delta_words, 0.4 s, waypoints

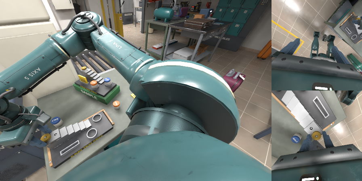R -343 383 150, 0 100 1, 21 1 -98, 39. L -325 174 -124, 0 100 0, 42 0 91, 110. Base. Head -65 43. Camera 470, 0 69 73, 100 0 0

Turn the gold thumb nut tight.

R right 0 ccw 56 L right 0 B500500500
